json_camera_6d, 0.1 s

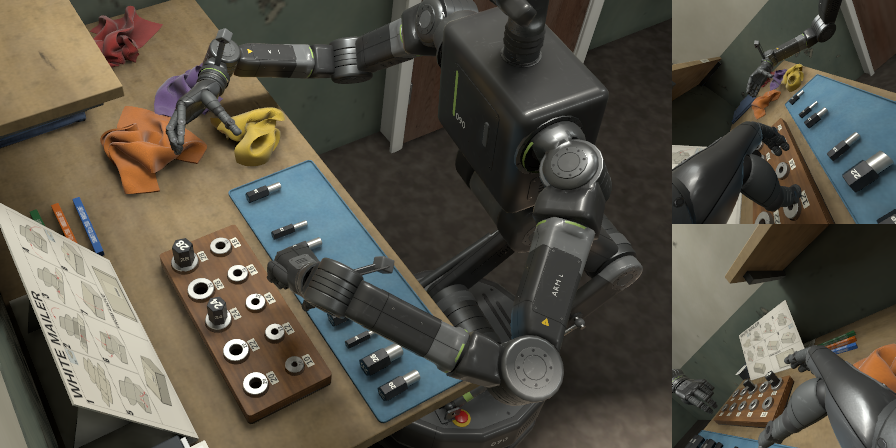R -251 -172 1556, 41 82 -39, -87 24 -42, 96, tips 15 -12 123, 21 106 124, 4 106 125, -13 107 122, -28 104 102. L -65 111 1366, -15 54 83, 43 79 -43, 51, tips 15 -13 124, 24 -80 125, 6 -80 126, -10 -40 66, -22 -39 59. Base. Camera 1227, 3 -65 -76
{"right": {"position": [-0.251, -0.172, 1.556], "rotation": [0.255, -0.513, -0.819, -0.875, 0.238, -0.422], "gripper": 0.096, "thumb": [0.015, -0.012, 0.123], "index": [0.021, 0.106, 0.124], "middle": [0.004, 0.106, 0.125], "ring": [-0.013, 0.107, 0.122], "little": [-0.028, 0.104, 0.102]}, "left": {"position": [-0.065, 0.111, 1.366], "rotation": [0.889, -0.292, 0.352, 0.431, 0.791, -0.433], "gripper": 0.051, "thumb": [0.015, -0.013, 0.124], "index": [0.024, -0.080, 0.125], "middle": [0.006, -0.080, 0.126], "ring": [-0.010, -0.040, 0.066], "little": [-0.022, -0.039, 0.059]}, "base": [0.000, 0.000, 0.000]}

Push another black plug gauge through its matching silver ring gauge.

{"right": {"position": [-0.250, -0.173, 1.556], "rotation": [0.256, -0.514, -0.819, -0.875, 0.238, -0.422], "gripper": 0.096, "thumb": [0.015, -0.012, 0.123], "index": [0.021, 0.106, 0.124], "middle": [0.004, 0.106, 0.125], "ring": [-0.013, 0.107, 0.122], "little": [-0.028, 0.104, 0.102]}, "left": {"position": [-0.034, 0.116, 1.371], "rotation": [0.896, -0.414, 0.159, 0.442, 0.806, -0.393], "gripper": 0.052, "thumb": [0.015, -0.014, 0.124], "index": [0.024, -0.080, 0.125], "middle": [0.006, -0.080, 0.126], "ring": [-0.010, -0.040, 0.066], "little": [-0.021, -0.040, 0.059]}, "base": [0.000, 0.000, 0.000]}
